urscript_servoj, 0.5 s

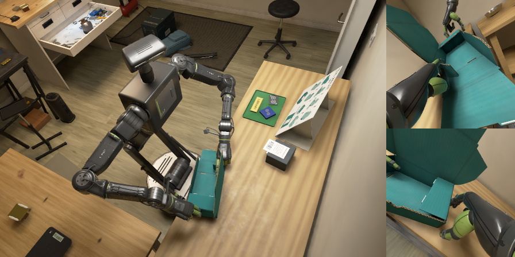R joints -45 84 29 116 75 -37 18, 411 -385 928, 3 14 -99, 98 17 6, 70, tips 15 4 125, 22 88 125, 7 90 125, -10 41 66, -21 39 59. L joints 52 29 -81 100 56 -26 0, 425 -80 857, 12 -35 -93, -33 87 -37, 0, tips 22 -86 80, 25 -141 99, 6 -40 64, -10 -38 58, -22 -38 54. Torso joints 453. Base. Camera 751 -705 2138, -36 49 -79, 87 47 -11
servoj([-0.7856, 1.4606, 0.5102, 2.0163, 1.3023, -0.6449, 0.3121]) # right
rq_move(68) # right
set_thumb([0.015, 0.004, 0.125]) # right
set_index([0.022, 0.088, 0.125]) # right
set_middle([0.007, 0.090, 0.125]) # right
set_ring([-0.010, 0.041, 0.066]) # right
set_little([-0.021, 0.039, 0.059]) # right
servoj([0.9012, 0.5017, -1.4214, 1.7411, 0.9746, -0.4564, 0.0080]) # left
rq_move(255) # left
set_thumb([0.022, -0.086, 0.080]) # left
set_index([0.025, -0.141, 0.099]) # left
set_middle([0.006, -0.040, 0.064]) # left
set_ring([-0.010, -0.038, 0.058]) # left
set_little([-0.022, -0.038, 0.054]) # left
set_torso([0.453])
set_base([0.000, 0.000, 0.0000])

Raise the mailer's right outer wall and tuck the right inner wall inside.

servoj([-0.7851, 1.4599, 0.5106, 2.0154, 1.3053, -0.6446, 0.3095]) # right
rq_move(63) # right
set_index([0.026, 0.092, 0.125]) # right
set_middle([0.006, 0.089, 0.126]) # right
set_little([-0.022, 0.040, 0.059]) # right
servoj([0.9013, 0.5017, -1.4192, 1.7428, 0.9737, -0.4604, 0.0085]) # left
set_thumb([0.022, -0.087, 0.078]) # left
set_index([0.031, -0.149, 0.091]) # left
